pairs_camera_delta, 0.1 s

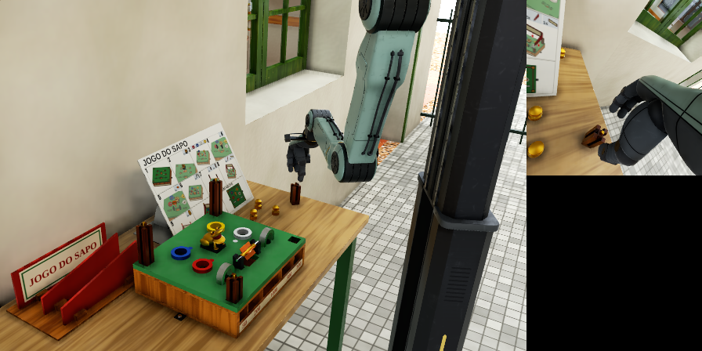R 119 -12 1779, -4 91 42, -23 -41 88, 61, tips 19 16 148, 30 97 150, 8 97 150, -14 48 79. Base. Camera 857, 4 -91 -42

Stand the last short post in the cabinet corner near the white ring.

position x=-1 y=+4 z=+1 rotation rx=+0.3 ry=-0.3 rz=-0.1 grip=-1 thumb thumb_x=+1 thumb_y=+1 thumb_z=+0 index index_x=+0 index_y=-1 index_z=+0 middle middle_x=+0 middle_y=-1 middle_z=+0 ring ring_x=+0 ring_y=+0 ring_z=+0 | base forward=+0 left=+0 turn_left=+0.0
